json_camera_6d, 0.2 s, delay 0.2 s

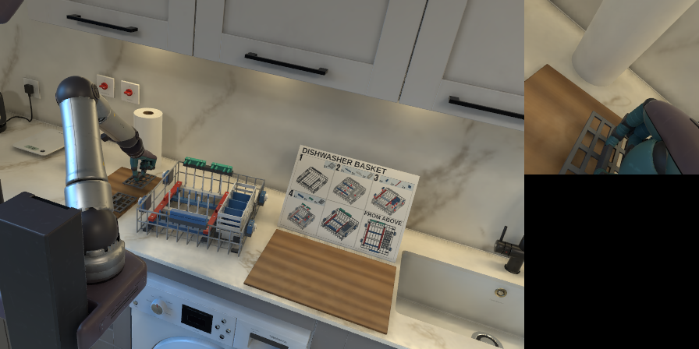R -456 4 1668, -14 87 47, 30 -41 86, 16, tips 15 24 124, 15 65 125, 7 44 65, -10 41 58, -21 41 52. Base. Camera 900, 13 -87 -47
{"arm": {"position": [-0.456, 0.004, 1.668], "rotation": [-0.943, -0.258, 0.208, 0.303, -0.413, 0.859], "gripper": 0.016, "thumb": [0.015, 0.024, 0.124], "index": [0.015, 0.065, 0.125], "middle": [0.007, 0.044, 0.065], "ring": [-0.010, 0.041, 0.058], "little": [-0.021, 0.041, 0.052]}, "base": [0.000, 0.000, 0.000]}

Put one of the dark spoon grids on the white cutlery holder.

{"arm": {"position": [-0.453, -0.007, 1.662], "rotation": [-0.943, -0.258, 0.209, 0.303, -0.413, 0.859], "gripper": 0.001, "thumb": [0.016, 0.037, 0.121], "index": [0.017, 0.053, 0.121], "middle": [0.007, 0.045, 0.063], "ring": [-0.010, 0.041, 0.057], "little": [-0.022, 0.042, 0.051]}, "base": [0.000, 0.000, 0.000]}
